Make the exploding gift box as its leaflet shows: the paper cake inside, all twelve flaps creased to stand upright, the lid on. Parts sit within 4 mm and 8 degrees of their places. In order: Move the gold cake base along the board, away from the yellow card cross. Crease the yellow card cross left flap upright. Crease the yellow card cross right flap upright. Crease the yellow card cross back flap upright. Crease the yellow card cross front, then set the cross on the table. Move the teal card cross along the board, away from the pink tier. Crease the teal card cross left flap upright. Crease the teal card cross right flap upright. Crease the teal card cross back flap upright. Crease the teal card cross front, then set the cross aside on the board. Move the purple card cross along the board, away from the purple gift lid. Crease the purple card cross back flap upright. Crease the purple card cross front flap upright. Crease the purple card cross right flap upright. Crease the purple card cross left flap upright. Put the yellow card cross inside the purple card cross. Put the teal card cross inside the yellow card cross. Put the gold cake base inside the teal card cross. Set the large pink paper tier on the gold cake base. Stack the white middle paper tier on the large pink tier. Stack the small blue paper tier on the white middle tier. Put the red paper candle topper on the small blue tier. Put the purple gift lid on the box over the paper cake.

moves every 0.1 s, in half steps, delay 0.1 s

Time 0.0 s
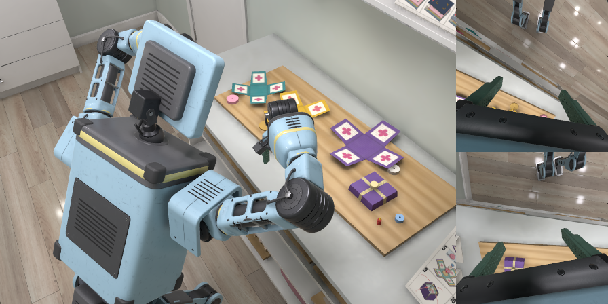C544 R520751484500600500425499566110e524697407 L449738547499600500424500565110e388702590

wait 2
R501500498
R504498495502502501500
R508498494503506500500
R512498489504508501500e496508483
R515498486504508501500e494508479
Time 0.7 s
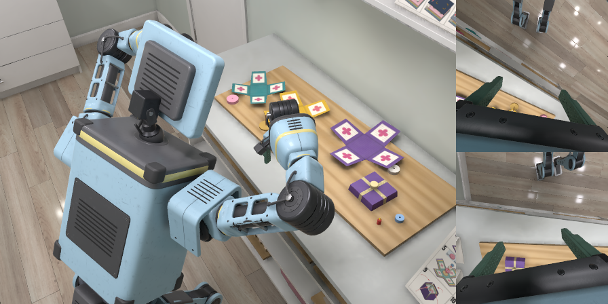C544 R521751484499600502426499567110e524699406 L449738547499600500424500565110e388702590

R516496485504510501500e496514478
R517496483506510502500e497520473
R519498482507512504500e497522470
R520500480507514504500e498526469
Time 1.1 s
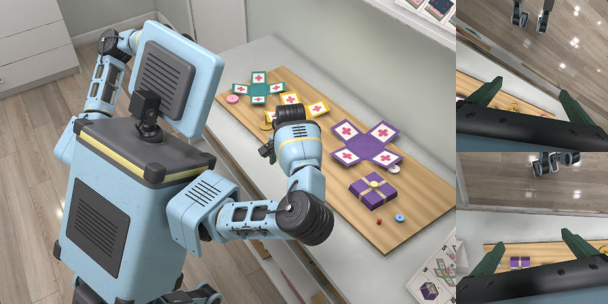C544 R524751480498600505431495572110e523702400 L449738547499600500424500565110e388702590

R521502479509514505500e498532469
R521502479509514505500e498536466
R521504479509514508500e499538467
R520508480511512509500e501544469
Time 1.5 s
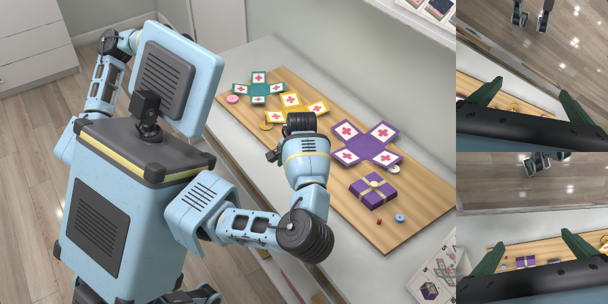C544 R529751476495599512439487578110e523709393 L449738547499600500424500565110e388702590

R519510482511512509500e504548474
R516514485511512509500e506552478
R514516491509510511500e509552484
R511518496509506511500e512554489
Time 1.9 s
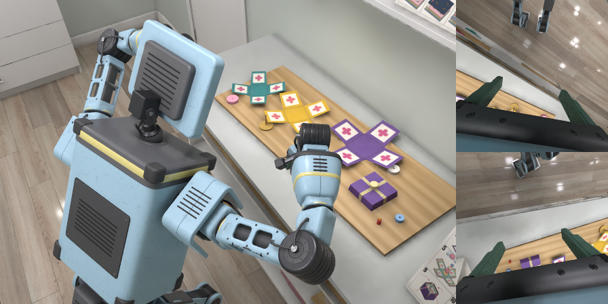C544 R533753472490597521448477582110e524719387 L449738547499600500424500565110e388702590

R510518501511506512500e512556492
R508520507509504514500e519558503
R504520511508500512500e522556511
R500522518506498511500e524554515
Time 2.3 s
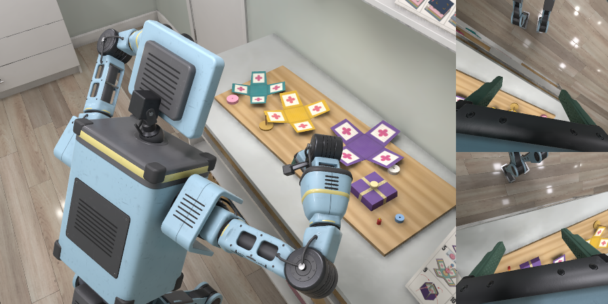C544 R535757472481594529454466582110e527732386 L449738547499600500424500565110e388702590

R496520526506496511500e527550521
R494518532505494510500
R491514535503492508500e532542536
R488512538500490506500e530534542 Le498496499
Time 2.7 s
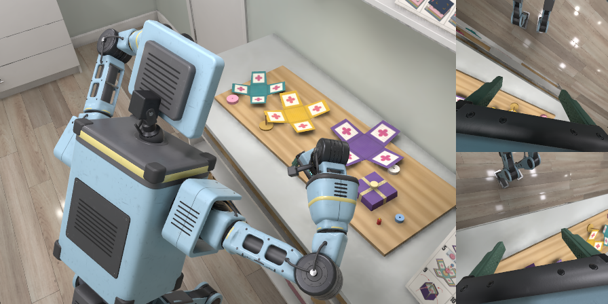C544 R534762477473591532455458579110e532743390 L449737547499600500424500565110e388702590

R487510542500490503500e531524549
R483506546499488502500e532518552
R482504545497486500500e529508552
R481502542497486497500e526500558
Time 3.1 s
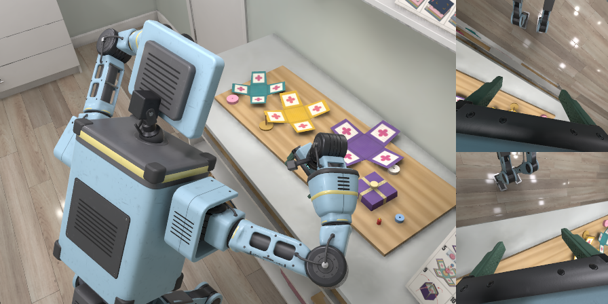C544 R531764486468590530450457575110e539748401 L449738547499600500424500565110e388701590

R480498541495486493500e525496559
R480496541494486492500e522484560
R481494539492488491500e519478554
R482494535492490491500e515474553
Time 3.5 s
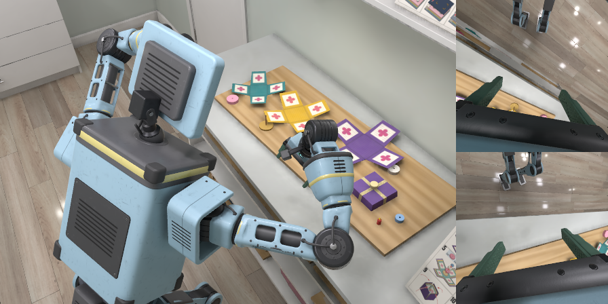C544 R527764495468592523441462571110e544747413 L449737547499600500424500565110e388701590

R484494531492490488500e512470550
R486492528492490485500e510466546
R489490525492492485500e506466545 Le499504502
R489490522491492486500e503464542
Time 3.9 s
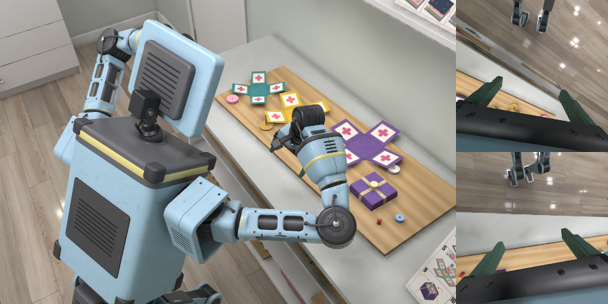C544 R524762502475596514432472568110e547741424 L449738547499600500424500565110e388701590

R491490519492494485500e500462540
R494490516492496485500e498462533
R497490513492496485500e496464529
R498490511493496486500e496468523
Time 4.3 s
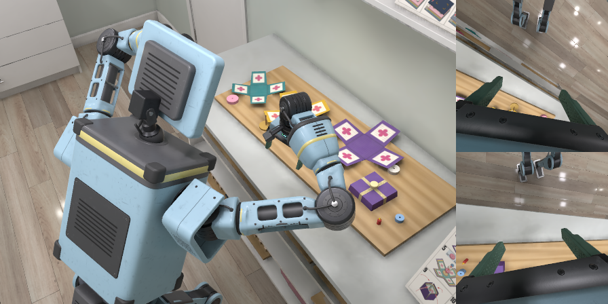C544 R522760507486599507427485566110e547733433 L449738547499600500424500565110e388701590

R498492509495498488500e495472517
R499492507496498489500e495476514
R500494506495498490500e495478514
R502496504495500493500
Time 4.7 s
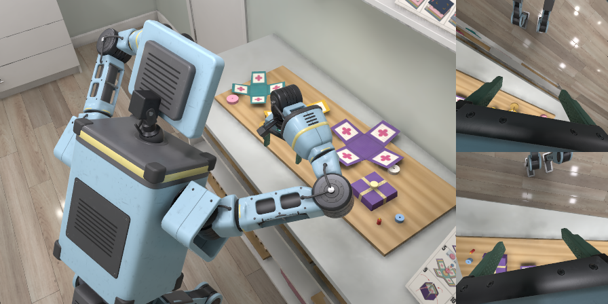C544 R521758509495600502424495565110e546727437 L449737547499600500424500565110e388701590

R500496503497500495500
R499498502498500496500e497490503
R500498500e497490497
hold
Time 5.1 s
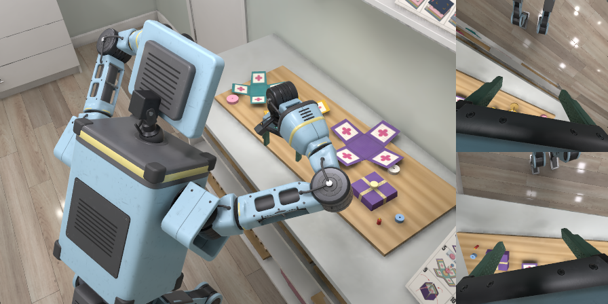C544 R521757509500600500424500565110e546724439 L449738547499600500424500565110e388701590

hold
hold
B502501498
B511506490
B523512478
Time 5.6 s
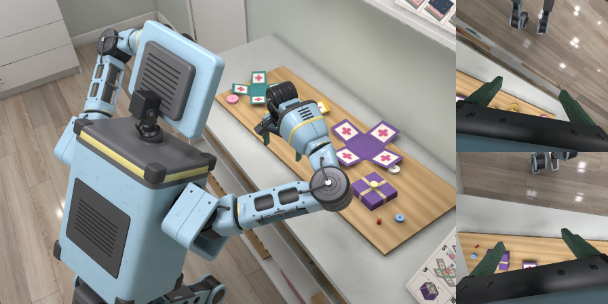C544 R521757509500600500424500565110e545723439 L449737547499600500424500565110e388701590

B536518466
B546523457
B552526452
B554527450
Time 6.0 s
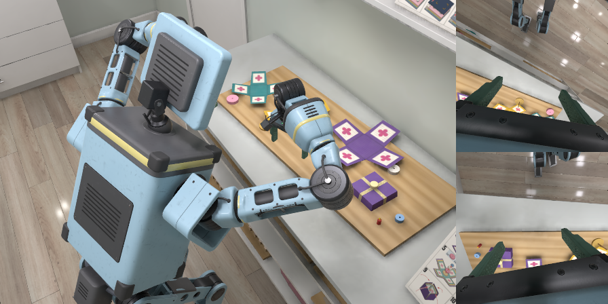C544 R529757513500600500430500572110e546723441 L460737558499600500430500572110e404701606

B552526451
B547524455
B539520463
B529515473
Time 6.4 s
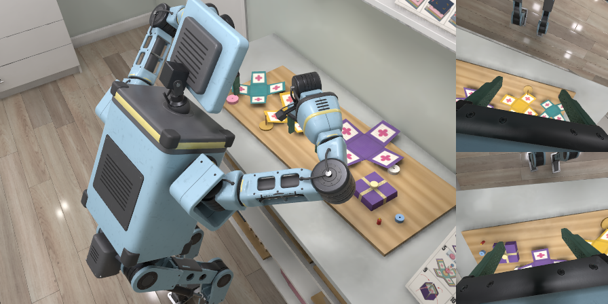C544 R541757520500600500442500581110e548723445 L480738574499600500441500581110e431701629

B516508485
hold
hold
R497498497
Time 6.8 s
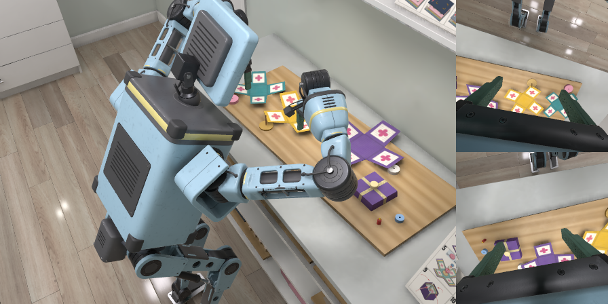C544 R546757522500600500446500584110e549723447 L488738579499600500446500584110e442701637

hold
hold
hold
hold
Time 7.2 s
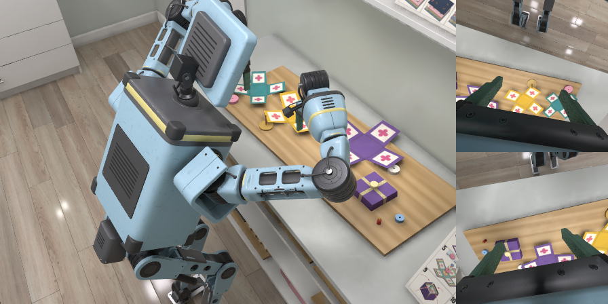C544 R546757521500600500446500584110e548723447 L487738578499600500446500584110e441701636

R486512531500500500491 L494510532
R473526565500500500480 L488520569
R463536591 L484528598
R460540598500500500484e512494594 L481530605
